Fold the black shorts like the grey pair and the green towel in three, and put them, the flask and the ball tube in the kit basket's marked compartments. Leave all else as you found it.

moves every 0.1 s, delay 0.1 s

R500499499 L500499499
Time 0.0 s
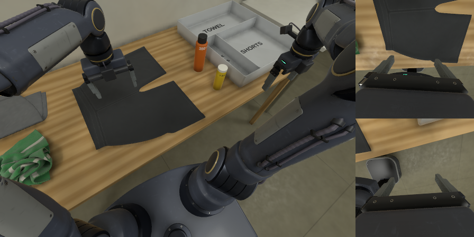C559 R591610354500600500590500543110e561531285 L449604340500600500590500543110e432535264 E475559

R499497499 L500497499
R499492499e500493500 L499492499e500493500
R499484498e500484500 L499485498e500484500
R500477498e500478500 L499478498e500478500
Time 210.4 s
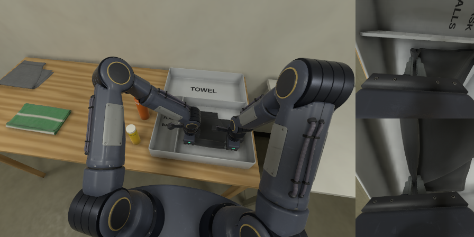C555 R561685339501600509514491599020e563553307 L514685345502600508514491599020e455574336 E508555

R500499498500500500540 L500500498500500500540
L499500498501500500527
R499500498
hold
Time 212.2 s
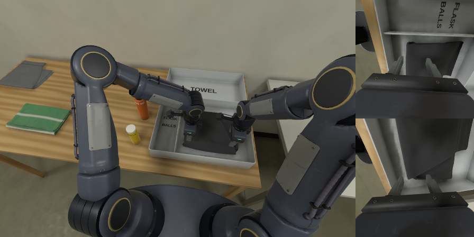C555 R561662338501600508521492597060e565539287 L514662344501600507522493597061e448561327 E508555

R498483501501514501500 L493483502501514501500
R497483502502515501500 L491483503502515502500
R496484503502516501500 L490484504502516502500
R495485504502517502500 L488485505502517502500
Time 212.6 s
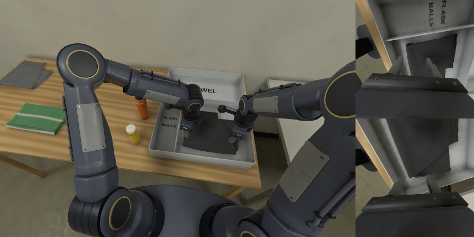C555 R560655339501600510541491591060e563536282 L511655345501600509541491591061e443558324 E508555

R495486505502517502500 L486485506502517501500
R495486505502517502500 L484486507502517501500
R495486505502518502500 L484487507502518502500e481499494
R494486505502518502500 L484487507502518502500
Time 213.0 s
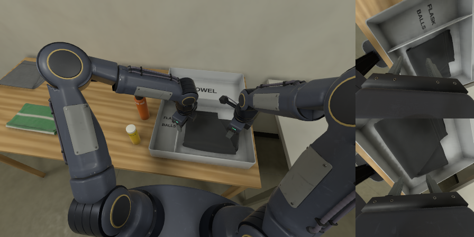C555 R558649341501599512562490577060e561534279 L505649348501599512563490577061e436556321 E508555

R494487505501518501500 L484487507502518502500
R495487505502518502500 L485486506502518502500
R496487504502518504500 L486486506502518501500
R496487504502517505500 L489487506503517500500
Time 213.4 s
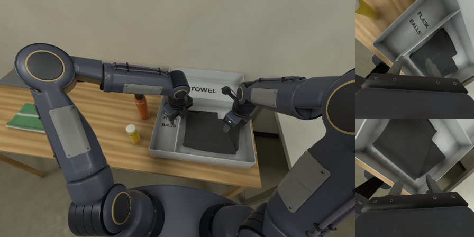C555 R556644343501599514581490558060e559533276 L499643352502599514581490558061e429555317 E508555

R496487504502516505500 L489488505503516500500
R496487504502516505500 L489488505503516501500e485499493
R497488504502515505500 L489488505503515501500e486500493
R497489504502514505500 L490489505503514500500e487500492
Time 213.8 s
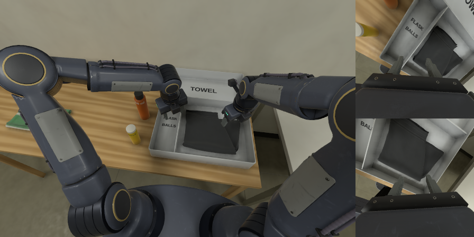C555 R554639346498599517593496537060e558532273 L494639354505598517592489537061e423554313 E508555

R497490503502514505500 L491490504503513500500e488499492
R496490503502513505500 L491490504503513500500
R497491503501513504500 L491491504503512500500
R497492503501512504500e494500497 L492492504502512500500
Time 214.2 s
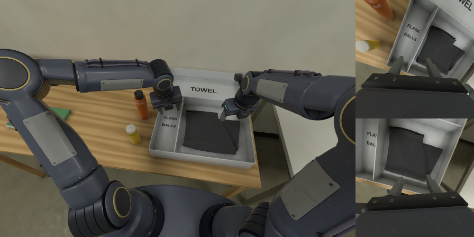C555 R553635347494598520598502518060e558532271 L490635356509598520598487518061e418554310 E508555

R497492503501511504500 L493492504502511501500
R498493502502510503500 L493493503502510501500
R499493502502510503500 L494493503502510500500
R498494502501509503500 L494494502502509500500
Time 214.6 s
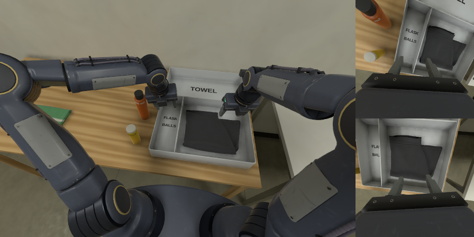C555 R552632349493597523600507502060e557531270 L487632358512597521599488502061e415554307 E508555

R498494502501509503500 L494494503502509500500
R498495502501509503500 L495495503502508500500
R498495501501508503500 L495495502502508500500
R499497500 L497496501
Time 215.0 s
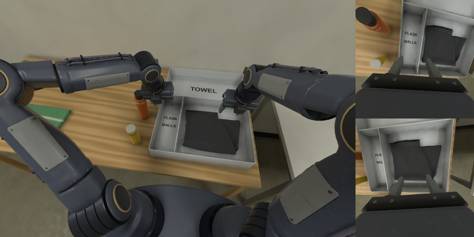C555 R551629350492596525599511489060e556531269 L485629360515596522599488489061e412554305 E508555

hold
R500499499500501500500
hold
R500499499
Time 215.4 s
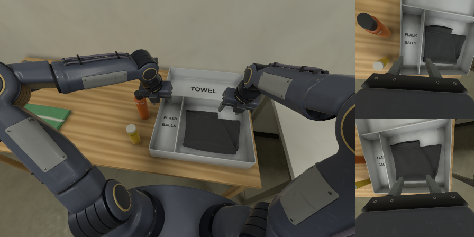C555 R551629350492596525598512486060e556531269 L484629360515596522598488486061e412554305 E508555

hold
B500502500
B500507500
B500513500
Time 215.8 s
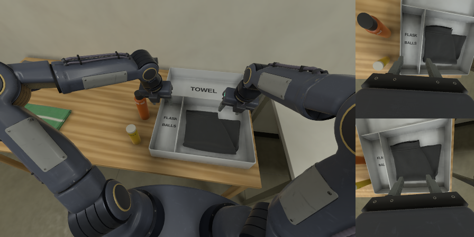C555 R551629350492596525598512486060e555531269 L484629360515596522598488486061e412554305 E508555

L498500499 B500519500
B500525500
B501530500
B501535500
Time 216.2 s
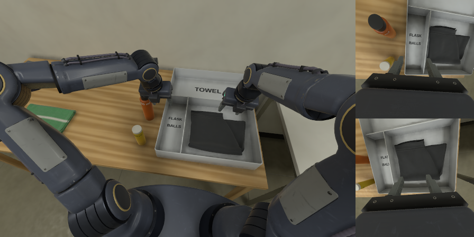C555 R551629350492596526598512486060e556531269 L484629360515596522598488486061e412554305 E508555

B500540500
B500544500
B501549500
B501553500
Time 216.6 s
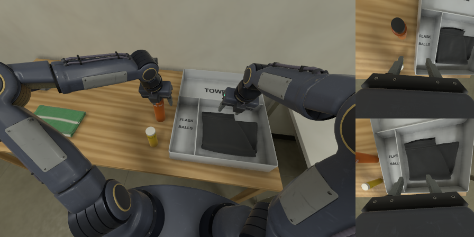C555 R551629350492596526598512486060e558531268 L484629360515596522598488486061e415554304 E508555

B501558500
B500561500
B500564500
B501568499
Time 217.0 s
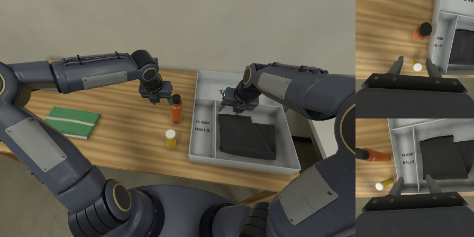C555 R551629350492596525598512486060e559531268 L484629360515596522598488486061e415554304 E508555

B501571499
B501571500
B501574500
B501575500
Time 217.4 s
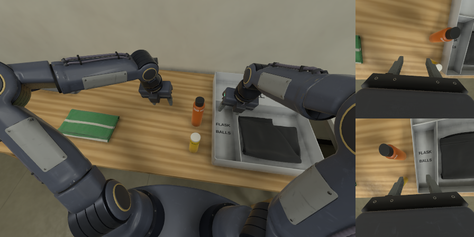C555 R551629350492596525598512486060e556531269 L484629360515596522598488486061e412554305 E508555

B501577500
B501576500
B501577500
B500577500
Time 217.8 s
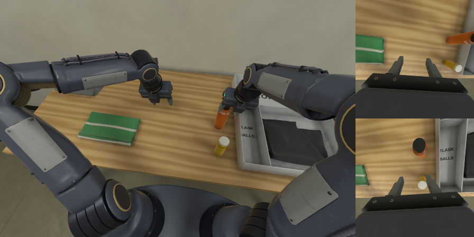C555 R551629350492596525598512486060e556531269 L484629360515596522598488486061e412554305 E508555

B500576500
B501574500
B501575500
B501573500
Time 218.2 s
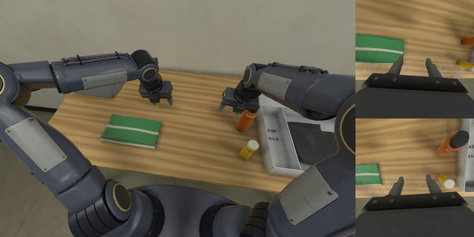C555 R551629350492596525598512486060e556531269 L484629360515596522598488486061e412554305 E508555

B501570500
B501568500
B501565499
B500560499
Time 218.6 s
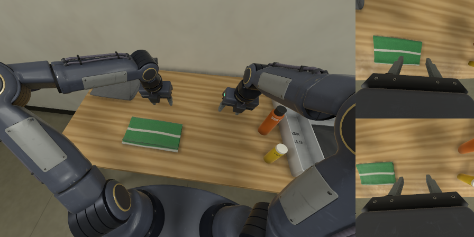C555 R551629350492596525598512486060e556531269 L484629360515596522598488486061e413554305 E508555

B500557500
B500554500
B501549500
B501544500
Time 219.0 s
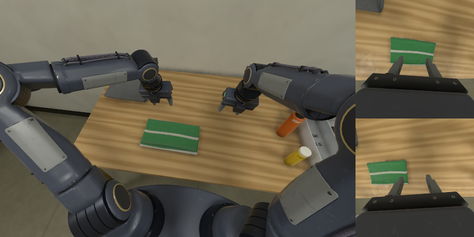C555 R551629350492596525598512486060e557531269 L484629360515596522598488486061e413554305 E508555

B501540500
B500534500
B500530500
B500525500
